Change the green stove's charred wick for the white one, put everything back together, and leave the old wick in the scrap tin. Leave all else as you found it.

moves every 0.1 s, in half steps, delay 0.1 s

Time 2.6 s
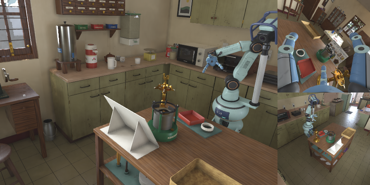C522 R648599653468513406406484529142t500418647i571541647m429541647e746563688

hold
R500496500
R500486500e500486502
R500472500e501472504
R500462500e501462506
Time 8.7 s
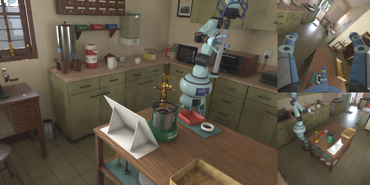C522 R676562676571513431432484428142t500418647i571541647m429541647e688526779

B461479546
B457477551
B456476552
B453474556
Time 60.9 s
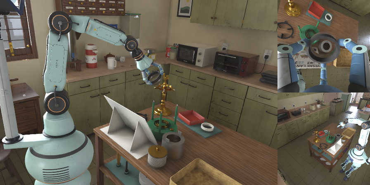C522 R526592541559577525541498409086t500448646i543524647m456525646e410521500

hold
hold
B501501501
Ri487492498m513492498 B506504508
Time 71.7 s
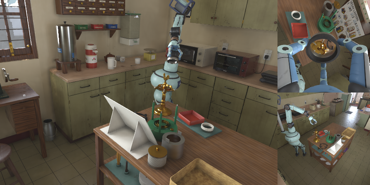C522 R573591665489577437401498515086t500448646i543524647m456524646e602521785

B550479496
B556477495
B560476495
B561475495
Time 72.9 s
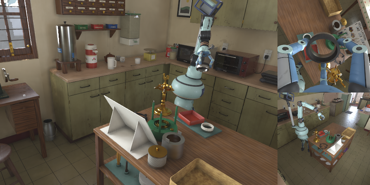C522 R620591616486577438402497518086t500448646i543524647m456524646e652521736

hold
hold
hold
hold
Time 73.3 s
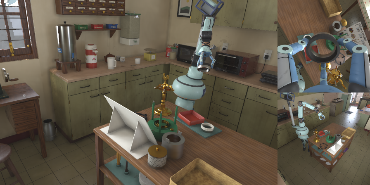C522 R620591615486577437402498519086t500448646i543524647m456524646e654521734

hold
hold
hold
R498518502506502499500
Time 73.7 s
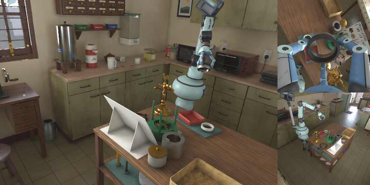C522 R620591615486577437402498519086t500448646i543524647m456524646e654521734

R498542502511504495500
R499570504519508494500
R499590506525510492500
R499602506527510492500
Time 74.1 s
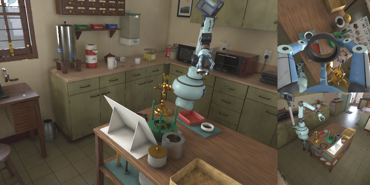C522 R620600616487582444402499522086t500448646i543524647m456524646e652522730

R497608507528510489500
R498610509530512489500
R498608509531512491500
R498612509531512491500
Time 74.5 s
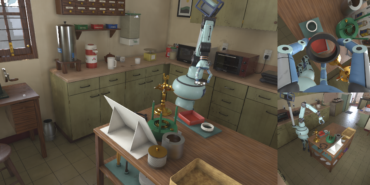C522 R620623618490593464404501529086t500448646i543524647m456524646e648526715

R497610507528510489500
R497608507526510490500
R497608507525510492500
R499608506521508493500
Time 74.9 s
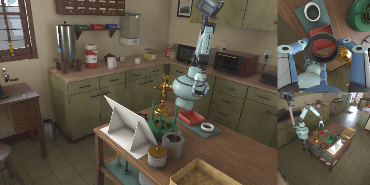C522 R620648620495599486407501538086t500448646i543524647m456524646e643536696

R499608504515506494500
R498604502509504496500
R498596502506502499500
R500572502
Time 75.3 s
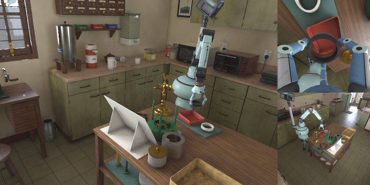C522 R619672621500600499409500542086t500448646i543524647m456524646e639548680

R500544502
R500522502
R500510502
hold
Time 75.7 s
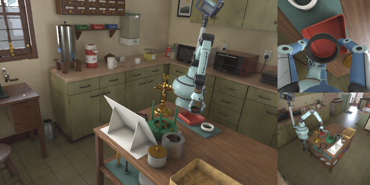C522 R619683621500600500409499543086t500448646i543524647m456524646e638555675

hold
hold
R498514502
R497528505
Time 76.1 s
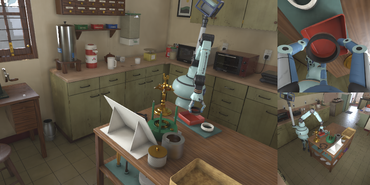C522 R619684621499600500409500542086t500448646i543524647m456524646e638555675

R497544505
R498550502
R500544502
R500536502
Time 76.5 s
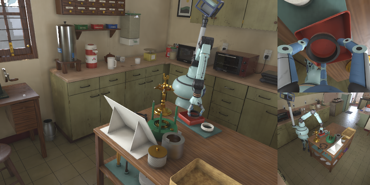C522 R619693622499600500409499542086t500448646i543524647m456524646e637560671

R500526500
R500520500
R500512500
hold
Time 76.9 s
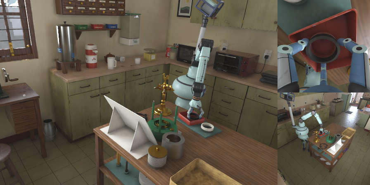C522 R619699622499600500409499542086t500448646i543524647m456524646e636564668

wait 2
Rt500506500i494495499m506495499
Rt500499500i500500501m500500501
Rt500498500i502501500m498501500
Rt500496500i503502500m497502500
Rt500493500i508505500m493504500
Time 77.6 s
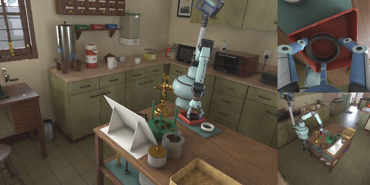C522 R619699622499600500409500542089t500446646i545525647m454525647e636565668

Ri507505500m494504500
Rt500498500m496503500
hold
R500490500i500501500m500501500
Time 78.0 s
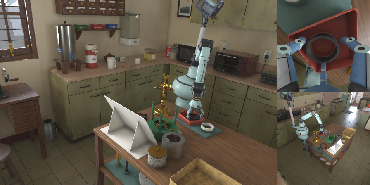C522 R619699622499600500409500542103t500440646i551529647m448529647e636565668

R500472500
R503456495498500498500
R507444486492500500500
R517452467484500502500
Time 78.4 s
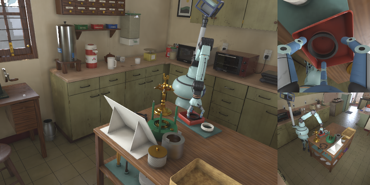C522 R619694622500600499409500542103t500441646i552530647m448530647e636561670

R530474444474500504500
R541492427470500505500
R544494416474500504500
R543494412492500500500
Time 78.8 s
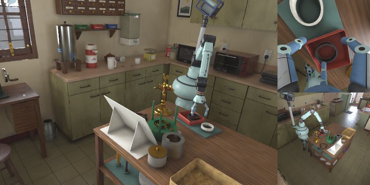C522 R625687610497598482409505542103t500441646i552530647m448530647e641557673

R543494410514500497500
R538498415528500496500
R534506423532500497500
R525518447524500497500
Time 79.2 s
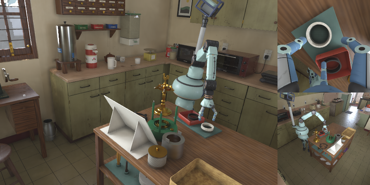C522 R634686592498599489409503542103t500441646i551530647m448530647e645568665

R513528475
R503526493
R500514500
R500504500500500500500
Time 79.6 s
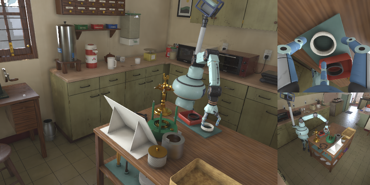C522 R637691585500600500409500542103t500441646i551530647m448530647e646583658

hold
hold
R501510504
R502522508
